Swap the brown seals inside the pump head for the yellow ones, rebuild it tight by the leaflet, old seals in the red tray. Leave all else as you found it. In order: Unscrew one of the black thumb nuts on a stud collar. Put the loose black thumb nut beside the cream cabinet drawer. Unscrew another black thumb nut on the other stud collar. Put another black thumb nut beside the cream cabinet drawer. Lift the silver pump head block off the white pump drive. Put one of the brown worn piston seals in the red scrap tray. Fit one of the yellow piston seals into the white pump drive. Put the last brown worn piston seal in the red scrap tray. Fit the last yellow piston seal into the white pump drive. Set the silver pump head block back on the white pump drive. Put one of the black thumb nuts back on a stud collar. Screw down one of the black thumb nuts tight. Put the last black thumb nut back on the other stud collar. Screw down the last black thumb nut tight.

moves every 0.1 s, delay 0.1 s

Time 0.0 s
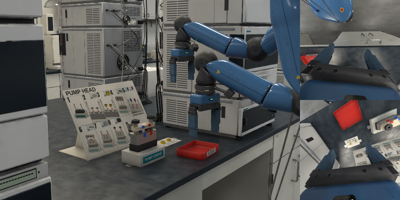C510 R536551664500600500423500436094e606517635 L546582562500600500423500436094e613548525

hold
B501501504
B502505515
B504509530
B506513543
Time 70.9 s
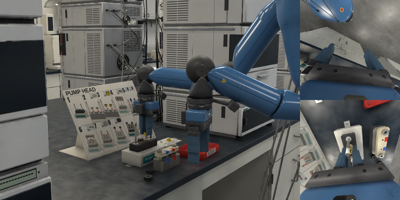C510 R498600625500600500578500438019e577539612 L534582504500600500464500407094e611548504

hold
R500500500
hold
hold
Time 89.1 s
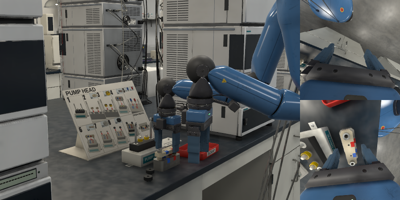C510 R517610603501600500578499437068e597548604 L534582503500600500464500407094e611548504

R500520500
R500510500
R500503500
hold
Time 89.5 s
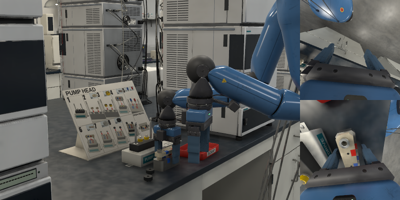C510 R517619603500600500577500437068e596548604 L534582503500600500464500407094e611548504

R500499500500500500460
R500499500500500500460
R500500500500500500460
R500500500
R500499500500500500460
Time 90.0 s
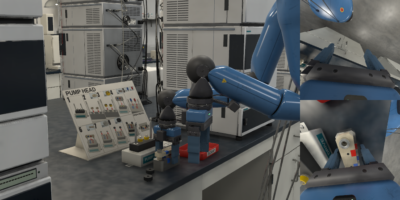C510 R517619603500600500577500437054e596548604 L534582503500600500464500407094e611548504

R500499500500500500460
R500499500500500500490
R500499500500500500490
R500499500500500500490
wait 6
R500499499
hold
hold
R500486500
R499472501
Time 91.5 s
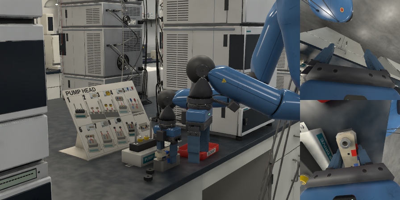C510 R517619603500600500578500437046e596548604 L534582504500600500464500407094e611548504

R494457503
R493444505
R491439507
R489442508
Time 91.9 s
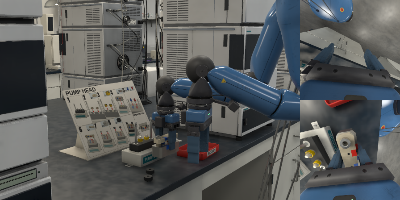C510 R516603605500600500578500437046e596548604 L534582504500600500464500407094e611548504

R487446509
R484448512
R474459520
R466472528
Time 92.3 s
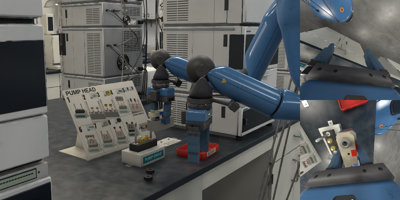C510 R510581609500600500578500437046e587544606 L534582504500600500464500407094e611548504

R466485528
R472494523
R484502514
R494507505501499501500
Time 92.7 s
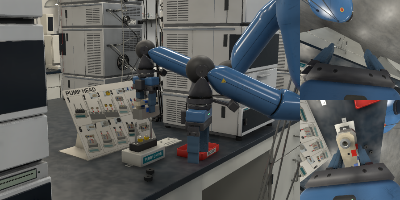C510 R498575619501600500578499437046e573537610 L534582504500600500464500407094e611548504

R500508500
R501506498
R501502499
hold
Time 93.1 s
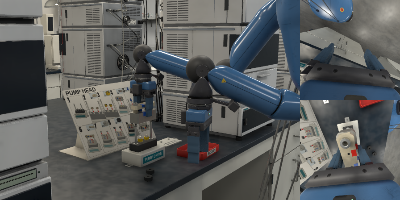C510 R495580621500600500578500438046e573536611 L534582504500600500464500407094e611548504

hold
hold
hold
hold
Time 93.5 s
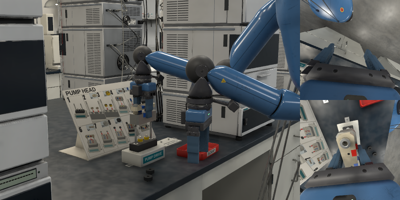C510 R495580621500600500578500438046e573536611 L534582504500600500464500407094e611548504

hold
R501496499
R501496499
hold
hold
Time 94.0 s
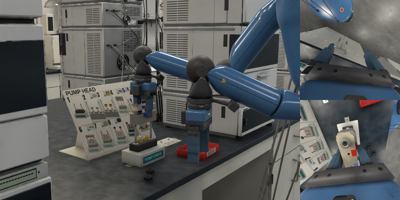C510 R495580621500600500578500438046e573536611 L534582504500600500464500407094e611548504

R501505499
R501516499
R501522499
R502527499
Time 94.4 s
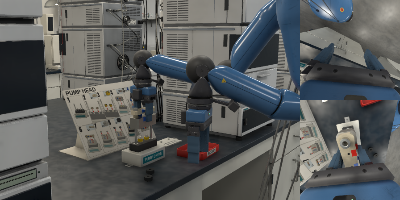C510 R495586621500600501578501438046e574537611 L534582504500600500464500407094e611548504

R501520499
R501513499
R501509499
R502509499
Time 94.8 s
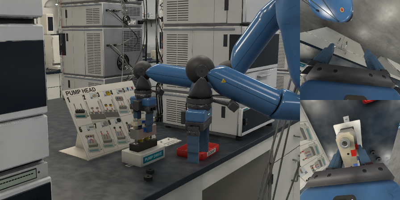C510 R495595621500600500578500438046e574537610 L534582504500600500464500407094e611548504

R501508499
R501507499
R501503499
R501499499499500500490
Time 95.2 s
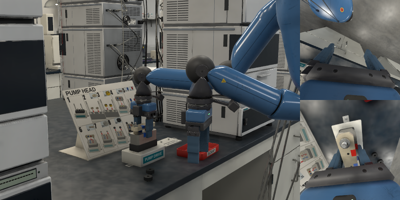C510 R495600621499600501578501438045e574537610 L534582504500600500464500407094e611548504

R501499499499500499490
R501499499499500499490
hold
hold
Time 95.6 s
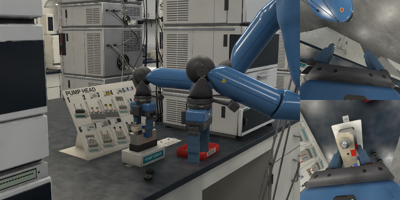C510 R495600621500600500578500438046e574537611 L534582504500600500464500407094e611548504

hold
hold
R501496500500500500500
hold
hold
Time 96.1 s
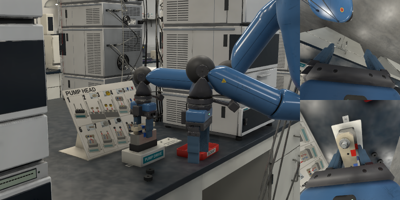C510 R495600621500600500578500438046e574537611 L534582504500600500464500407094e611548504

hold
R500499499500500500520
hold
hold
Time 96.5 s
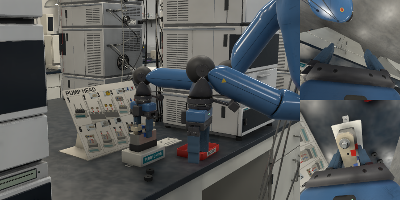C510 R495600621500600500578500438046e574537611 L534582504500600500464500407094e611548504

hold
hold
hold
hold
hold
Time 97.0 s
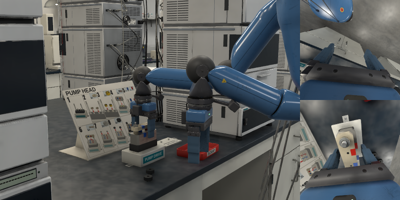C510 R495600621500600500578500438066e574537611 L534582503500600500464500407094e611548504

hold
hold
R500501501
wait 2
R500500500
hold
R500499500
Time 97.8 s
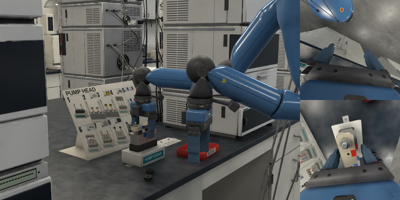C510 R495600621500600500578500438066e574537611 L534582503500600500464500407094e611548504

R500492500
R501482500
R501469499
R501458499
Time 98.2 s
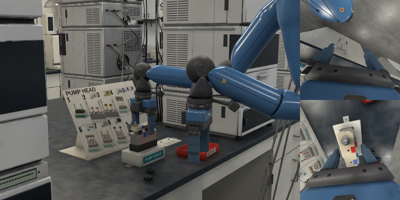C510 R495595621500600500578500438066e574537611 L534582503500600500464500407094e611548504

R500458497500501500500
R501467493500501500482
R502480481500502500500
R503491469500504500500
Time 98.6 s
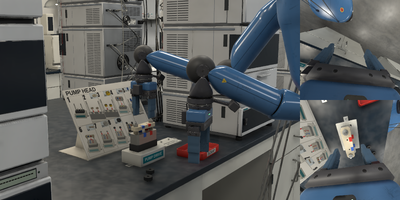C510 R495578619499600500577500437066e573537610 L534582504500600500464500407094e611548504

R504499459500505499500
R504504453500506499500
R504513453500507500500
R504523457499507500500
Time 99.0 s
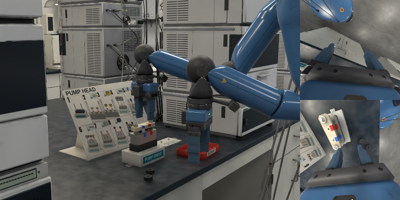C510 R497578603500600501573500431048e574538604 L534582503500600500464500407094e611548504

R503531462499506500500
R503537467500506500500
R503539469500506500500
R503539469499506501500
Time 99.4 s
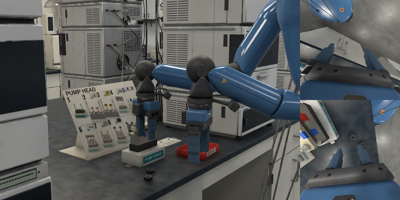C510 R498594584501600501565500424048e577539597 L534582503500600500464500407094e611548504

R503538469499506501500
R503537470500506500500
R502529475500505500500
R501520483499503501500
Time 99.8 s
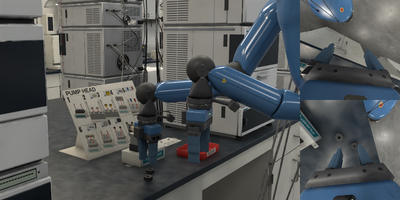C510 R500610571501600501557500418048e576537592 L534582503500600500464500407094e611548504

R501511491
R500503497
hold
hold
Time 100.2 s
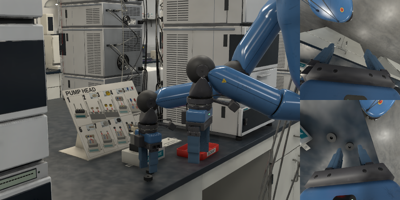C510 R500614567500600500556500417048e574536589 L534582503500600500464500407094e611548504

hold
R500510500
R500519501
R500521501
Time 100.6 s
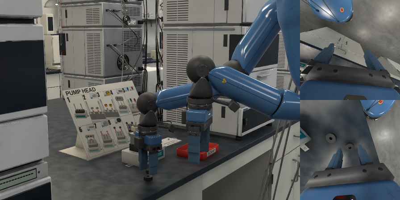C510 R500617567500600500556500417048e574536589 L534582503500600500464500407094e611548504

R500518500
R500510500
hold
hold
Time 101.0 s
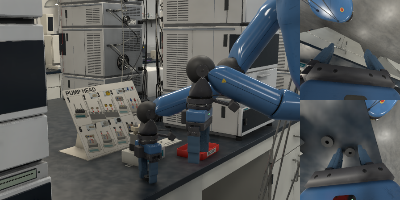C510 R500624568500600500556500417048e570533589 L534582503500600500464500407094e611548504

R500500500500501500460
R500500500500501500460
R500500500500500500460
hold
hold
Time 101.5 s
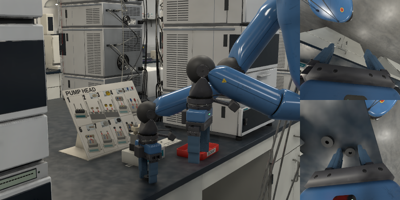C510 R500624568500600500555500417048e570533588 L534582503500600500464500407094e611548504

R500499500500500500466
hold
hold
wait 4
R500489501500498500500
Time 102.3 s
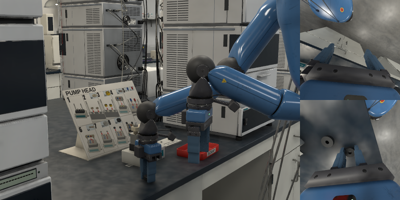C510 R500624568500600500555500417029e570533588 L534582503500600500464500407094e611548504

R499477504500493500500
R497468511500480500500
R495461518501466500500
R495460523501459500500
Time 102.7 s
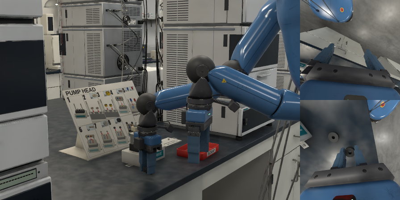C510 R499615570500600500567500426029e574536591 L534582503500600500464500407094e611548504

R494460525500456499500
R493461526500454499500
R493461525501454500500
R493462525501454500500
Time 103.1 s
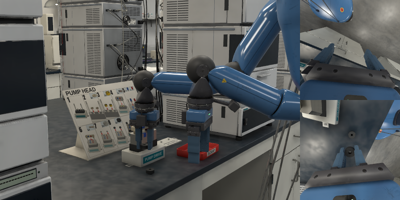C510 R496597580500600499598500483029e575538595 L534582503500600500464500407094e611548504

R493464527500455499500
R492470530500455499500
R491478534500454500500
R490488538500454500500
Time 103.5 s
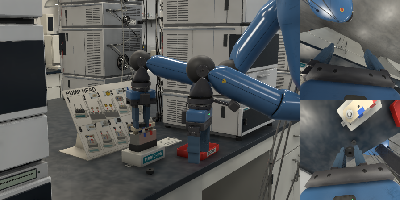C510 R493582592500600500587500550029e572536599 L534582503500600500464500407094e611548504

R489495540501457500500
R491499535501465500500
R493502526500473501500
R496508514500485501500
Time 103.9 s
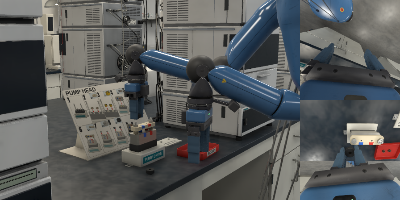C510 R489579607501600500546500589029e567533606 L534582504500600500464500407094e611548504

R499513504500495500500
R500513500
R501510500
R501505500
